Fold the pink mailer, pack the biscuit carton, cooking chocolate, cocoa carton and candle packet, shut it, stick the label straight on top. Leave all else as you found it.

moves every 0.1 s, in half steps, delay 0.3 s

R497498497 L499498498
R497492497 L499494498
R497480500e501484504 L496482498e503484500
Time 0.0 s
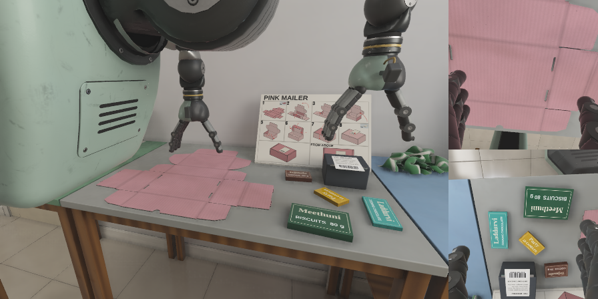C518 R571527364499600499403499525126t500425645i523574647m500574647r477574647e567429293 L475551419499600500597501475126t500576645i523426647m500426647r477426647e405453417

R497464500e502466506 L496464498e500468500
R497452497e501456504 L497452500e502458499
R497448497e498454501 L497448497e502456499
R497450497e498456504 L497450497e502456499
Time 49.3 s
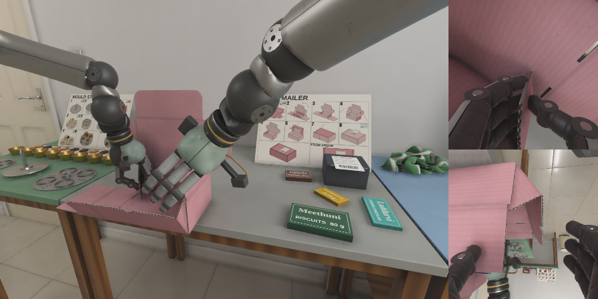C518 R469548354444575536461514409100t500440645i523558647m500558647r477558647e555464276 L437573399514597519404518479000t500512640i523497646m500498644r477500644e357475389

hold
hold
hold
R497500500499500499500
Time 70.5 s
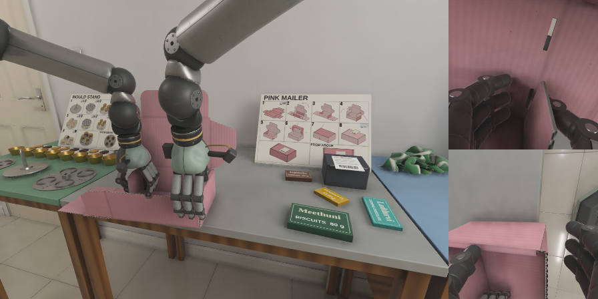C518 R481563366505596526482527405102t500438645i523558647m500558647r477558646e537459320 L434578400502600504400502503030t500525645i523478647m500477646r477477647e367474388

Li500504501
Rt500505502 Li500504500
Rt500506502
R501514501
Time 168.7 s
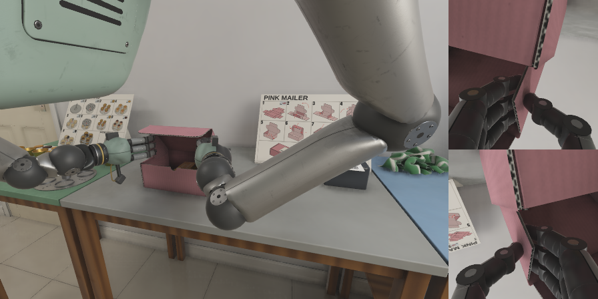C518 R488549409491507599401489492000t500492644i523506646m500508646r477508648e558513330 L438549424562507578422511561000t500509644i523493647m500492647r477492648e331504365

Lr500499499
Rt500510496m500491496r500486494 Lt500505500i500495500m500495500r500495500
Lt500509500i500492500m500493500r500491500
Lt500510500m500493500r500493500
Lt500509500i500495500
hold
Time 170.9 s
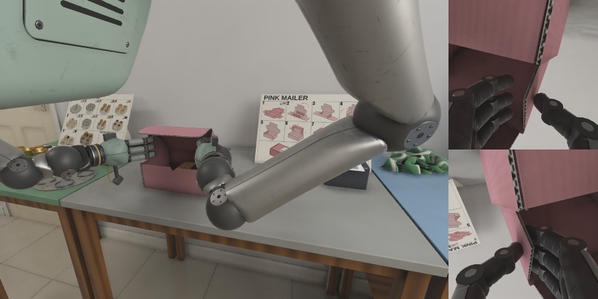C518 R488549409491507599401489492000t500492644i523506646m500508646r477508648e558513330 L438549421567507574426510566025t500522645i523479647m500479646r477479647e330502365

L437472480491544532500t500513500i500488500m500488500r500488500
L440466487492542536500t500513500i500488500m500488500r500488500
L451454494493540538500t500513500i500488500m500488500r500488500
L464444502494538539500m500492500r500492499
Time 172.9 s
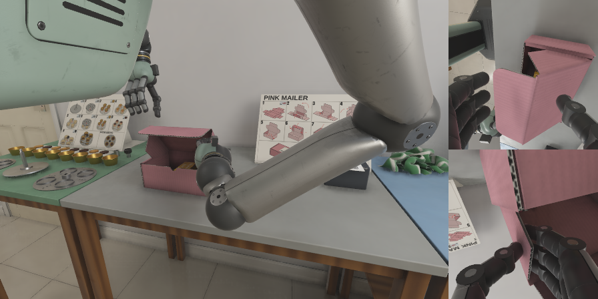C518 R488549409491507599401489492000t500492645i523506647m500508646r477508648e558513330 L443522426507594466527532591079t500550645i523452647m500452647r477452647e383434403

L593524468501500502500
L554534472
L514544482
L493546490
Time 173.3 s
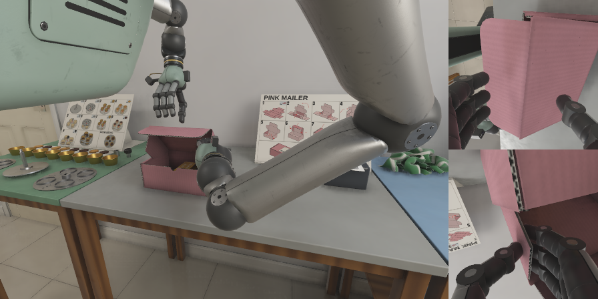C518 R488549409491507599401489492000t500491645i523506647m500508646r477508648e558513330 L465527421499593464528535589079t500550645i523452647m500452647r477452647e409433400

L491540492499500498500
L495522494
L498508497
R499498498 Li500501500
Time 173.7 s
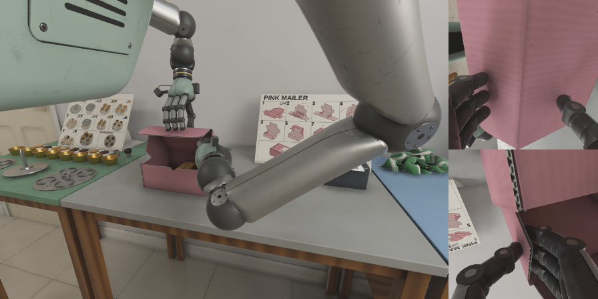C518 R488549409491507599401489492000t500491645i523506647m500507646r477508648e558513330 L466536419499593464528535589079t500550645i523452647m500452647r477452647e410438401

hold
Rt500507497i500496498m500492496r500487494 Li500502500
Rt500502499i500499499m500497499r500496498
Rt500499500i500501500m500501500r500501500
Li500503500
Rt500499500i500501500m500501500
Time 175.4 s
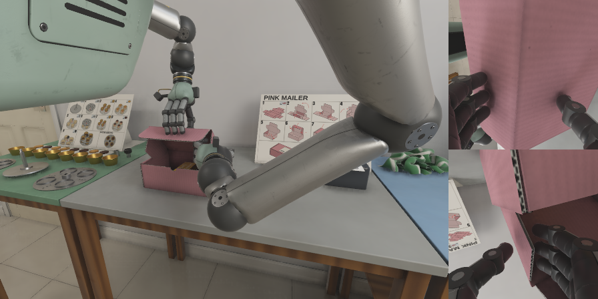C518 R488549409491506599401489492023t500478645i523519647m500520647r477523646e558513330 L466537419499593463528536589080t500549645i523450647m500452647r477452647e410440402

R500486407486446485500r500498501e609402418
R524478415482442479500r500497501e616354425 Li500507501
R544474442478448474500r500497501
R554478465480448467500r500497500
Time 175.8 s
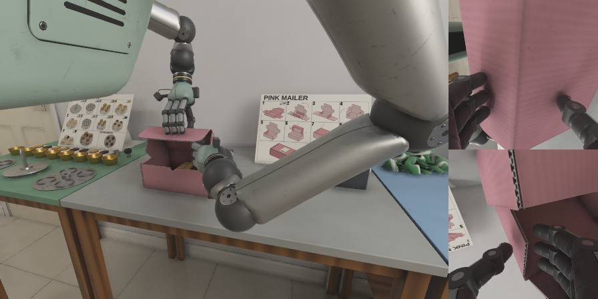C518 R487549403480509597402492480024t500478645i523520647m500520647r477525646e565509323 L466537419499593463528536589080t500549645i523450646m500452647r477452647e410440402

R563486490493442458500
R574496515508436451500r500498500
R575504536520434450500 Li500502499
R570508553527436452500
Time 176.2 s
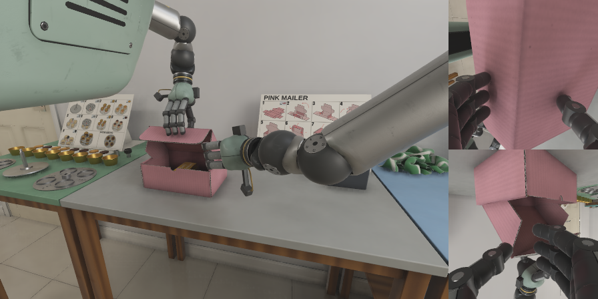C518 R496544388444531577421508439024t500478645i523520647m500520647r477522647e588471302 L466538419499593463528535589080t500549645i523454647m500452647r477452647e410440402

R559510566530436453500 Li500501499
R545512576530436453500e488480601 L497498500500500500500i500501500
R522516593530438453500 Li500501500
R506518608530438453500 Li500500501
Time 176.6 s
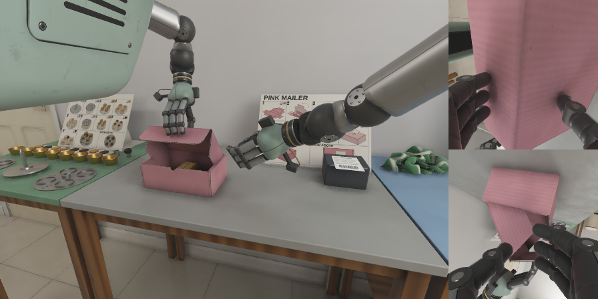C518 R509545395428543555459538417024t500478645i523520647m500520647r477520647e589465302 L466538418499593464528535589080t500550645i523455647m500452647r477452647e409440402

R495522616530438453500
R490522623532438453500 L498500497i500499500
R486524621531440454500
R471522614529444456500
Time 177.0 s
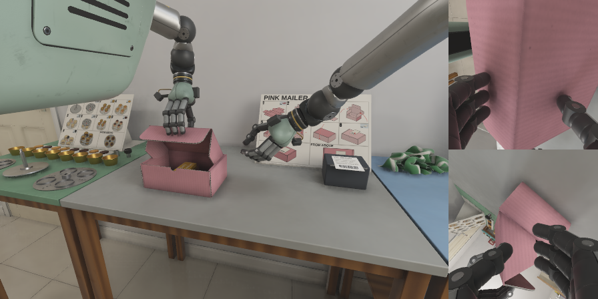C518 R516551418426561527525563427024t500478645i523520647m500520647r477520647e579460337 L466537419499593464528535589080t500550645i523453647m500452647r477452647e409440402

R438524594524456465500
R408526571515472476500e387532580
R390528543
R378528527502500496500
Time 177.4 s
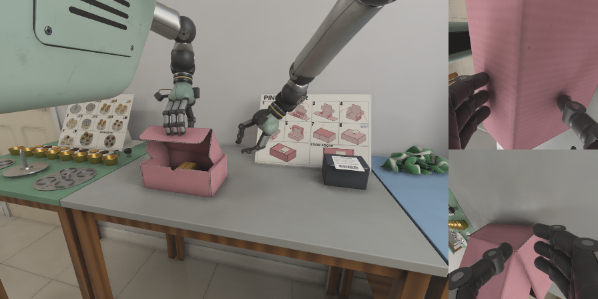C518 R513556441437577514566562458024t500478645i523520647m500520647r477520647e561457361 L466538419499593463528535589080t500550645i523453646m500452647r477452647e410440402

R377526522
R391524512
R434522485
R476516471
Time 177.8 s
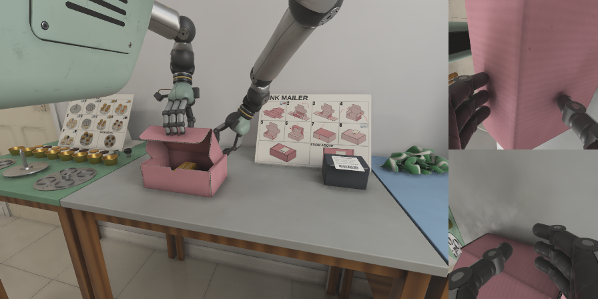C518 R487563453444582511577557471024t500478645i523520647m500520647r477520647e536465376 L466538419499593464528535589080t500550645i523452646m500452647r477452647e410440402

R497508480
hold
R499498496
hold
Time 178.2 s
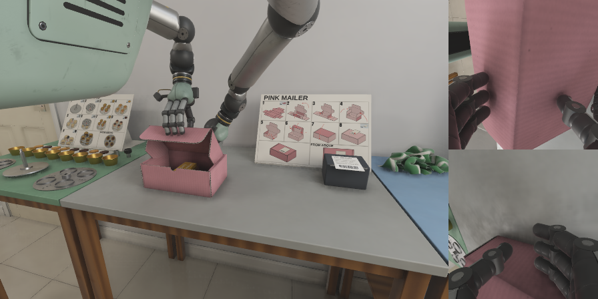C518 R475567451444582512577556471024t500478645i523520647m500520647r477520647e534467376 L466538419499593463528535589080t500550645i523452646m500452647r477452647e410440402

hold
L498508497506500498500
L498514497515500496500i500500501
L497518500518500494500t500500499
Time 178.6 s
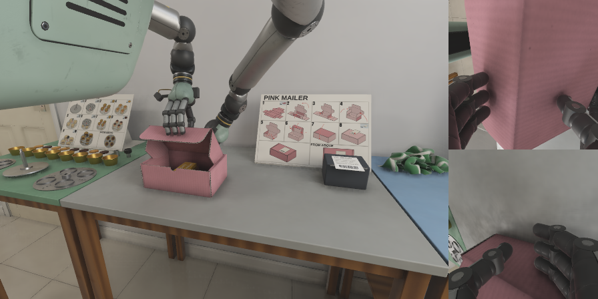C518 R475567451444582512577557471024t500478645i523520647m500520647r477520647e535467376 L466538419499593463528535589080t500550645i523452646m500452647r477452647e410440402

L498520501518500494500
L501520504515500494500i500502500
L503520508512500496500
L503520508510500497500i500503500
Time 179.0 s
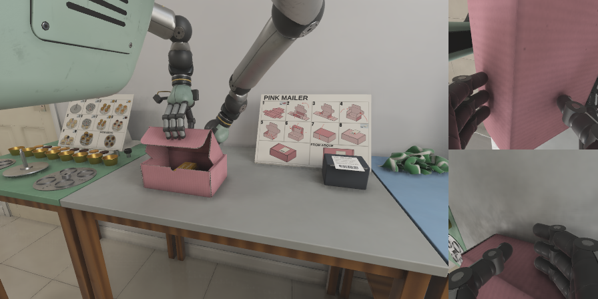C518 R475567450444582512577557471024t500478645i523520647m500520647r477520647e535467376 L466541419502596473529526592080t500550645i523450647m500452647r477452647e403441403

L502520506509500496500i500503500
L500520503509500496500
L498518501512500496500i500504500
L495518496516500495500m500502500
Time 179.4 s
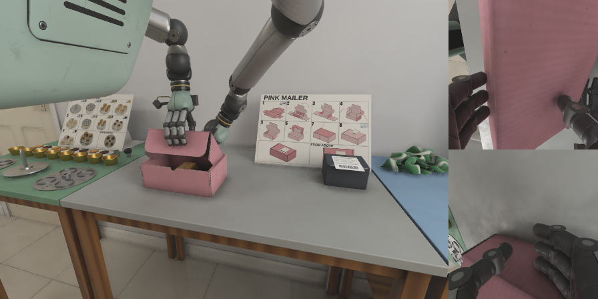C518 R475567450444582512577557471024t500478645i523520647m500520647r477520647e535467376 L467545421504598480530518594081t500550645i523450647m500451646r477452647e402442404

L497518492521500494500
L494520489522500493500t500499501i500504500
L495520486521500492500r500502500
L495518486521500492500m500502500
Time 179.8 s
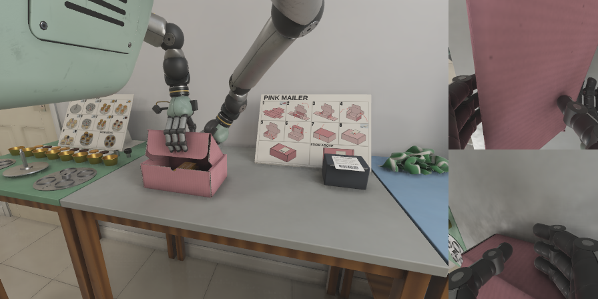C518 R475567450444582512577557471024t500478645i523520647m500520647r477520647e535467376 L467549421508599491531506595081t500550644i523451647m500451646r477451647e397443405

L496516488518500494500r500501500
L496514491516500495500
L497514492515500496500
Lt500497500m500502501
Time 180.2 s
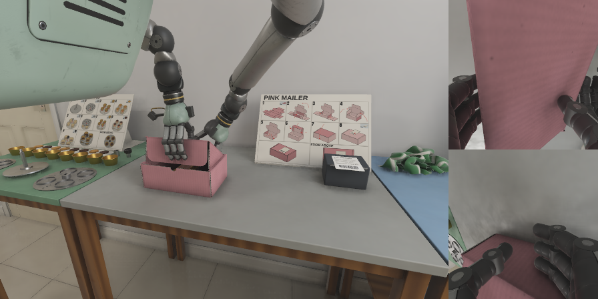C518 R475567450444582512577557471024t500478645i523520647m500520647r477520647e535467376 L466553419513599507530489595082t500551645i523452646m500452646r477452647e391445405

L498504497t500496500
L498502497500500500500
hold
Lt500495500i500503501
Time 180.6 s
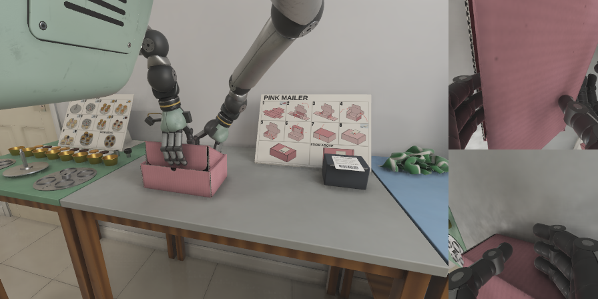C518 R475567450444582512577557471024t500478645i523520647m500520647r477520647e535467376 L466555418516598515530481593082t500552645i523452646m500452647r477452647e391445405

Lt500497500i500501501m500499500r500498500
L498500494494500502500t500501501i500497501m500495500r500494500
L497496492488500504500t500506501i500492501m500491500r500491500
L496496491484502505500t500510500i500488500m500487499r500489500
L496496488482502506500t500510500i500489499m500488499
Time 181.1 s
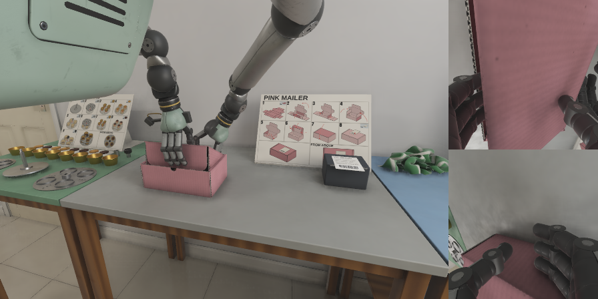C518 R475567450444582512577557471024t500478645i523520647m500520647r477520647e535467376 L466555418516598515530481593082t500552645i523452647m500452647r477452647e390445405

L496496488482500506500t500509499i500494499m500494499
R507494500500502500500 L496498488482500506500i500499499m500499500
R549474498495516496500 L496502488480500507500m500502500
R589454496486536491500 L496504488480500507500t500501500e522502499
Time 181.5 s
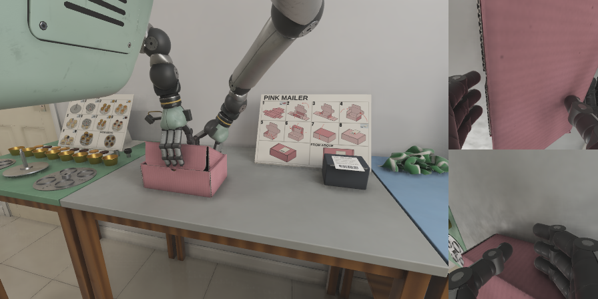C518 R475567450444582512577557471024t500478645i523520647m500520647r477520647e535467376 L465554416512599504531493595107t500562645i523439647m500438646r477440647e392445405

R599448486479556486500 L496510488482500506500
R588456474474570485500 L497514490486500505500t500496501
R576462471472576486500 L496516491488500504500t500495502
R568468471473578490500 L495516494t500493502
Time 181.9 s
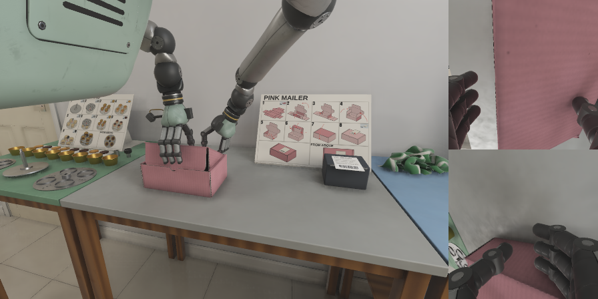C518 R485562451449585515574552458024t500478645i523520647m500520647r477520647e542462374 L465553414509599493531503595113t500569643i523439646m500438646r477439647e394445405

R563472470476578498500 L495518494494502502500t500492502
R558474471479580506500 L495516494t500491502
R555478474483582510500 L497512492t500490502
R550482473485580514500 L497506492t500489503
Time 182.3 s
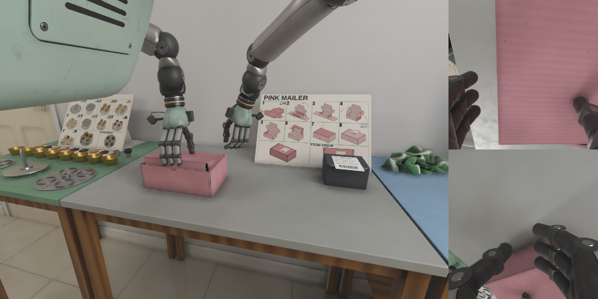C518 R505554445469593521535532412024t500478645i523520647m500520647r477520647e556454365 L465556413507599488530510595112t500569644i523439646m500439646r477439647e396447405

R545484474488578517500e538508461 L497494492t500489503
R544484475490580520500e539510456 L494478495t500488503
R540484477494580522500e539514456 L482452513498498501500t500493501
R542486476495580524500e539516446 L467436532504496502500t500501499
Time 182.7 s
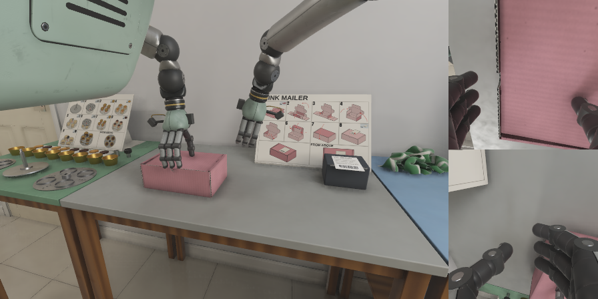C518 R518549439476593526475520405024t500478645i523520647m500520647r477520647e567456355 L465557413507599488531510595109t500566644i523439646m500439646r477439647e396447405

R541488474498578527500e538518444 L450454553510492503500t500505499
R542488473499578528500e535516444 L436478568512490503500t500505499
R545488474501578532500 L432490576512490503500
R547492472505578534500 L430492577514490502500
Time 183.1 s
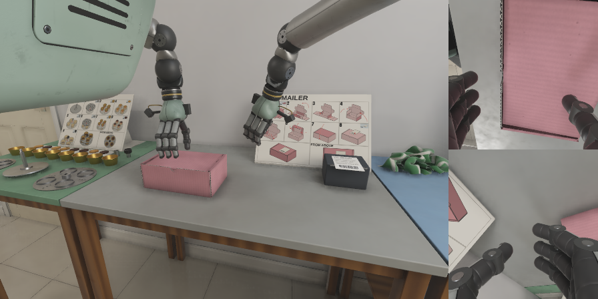C518 R528547434479591535423507437024t500478645i523520647m500520647r477520647e576459343 L460547418506599489528509595101t500558646i523439646m500439646r477439647e390441405

R548494471509574536500 L432490576514490502500
R550494467513572538500 L431490574515490504500
R554496465520568540500 L432490573515490504500
R555498466526566541500 L436492568512490503500e483492498
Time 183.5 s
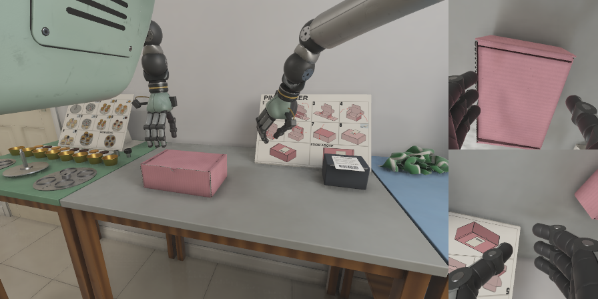C518 R537545430482586547402488484024t500478645i523520647m500520647r477520647e582462331 L447545433505600498522501598105t500562645i523439646m500439646r477439647e383439404

R556494468528564544500 L460494543510494503500e494494499
R556492468532560549500
R554486469536556551500 L499500498
R552476473537550552500
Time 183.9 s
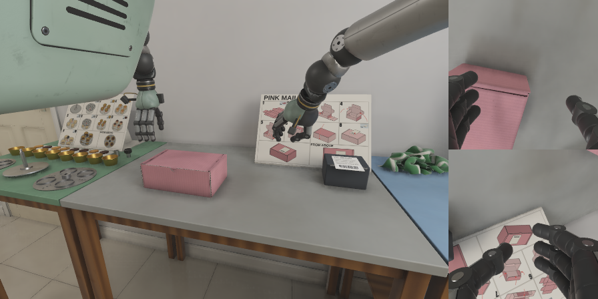C518 R549544424488574566415458531024t500478645i523520647m500520647r477520647e588465310 L433543450502600508514491599105t500562645i523439646m500439646r477439647e377437403

R549468478539544556500
R548470481543538558500
R553504488539530548500
R554538495529522536500
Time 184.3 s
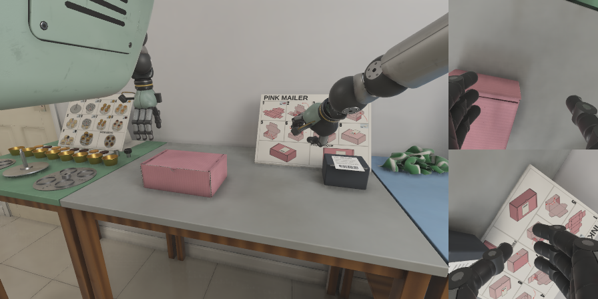C518 R563539417498549587463419545024t500478645i523520647m500520647r477520647e589464292 L431543452501599511514489598105t500562645i523439646m500439646r477439647e377437403

R532534499517512520500 L499500498
R507512500
hold
hold
